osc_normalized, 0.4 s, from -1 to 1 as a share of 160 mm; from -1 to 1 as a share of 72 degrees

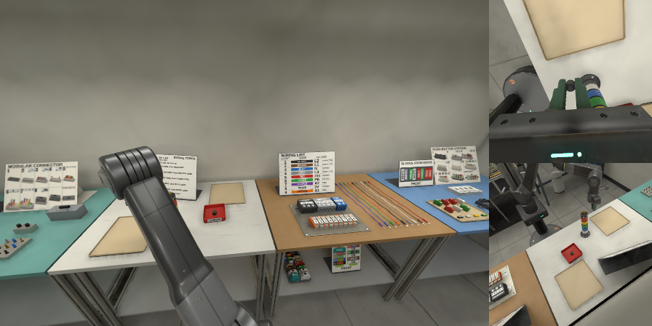R 572 391 989, 0 0 -100, 98 -19 0, 14. Camera -77 -9 1528, 89 -11 -44, -12 -99 0

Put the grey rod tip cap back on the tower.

[0.133, -0.377, 0.450, 0.000, 0.000, 0.000, 1.00]
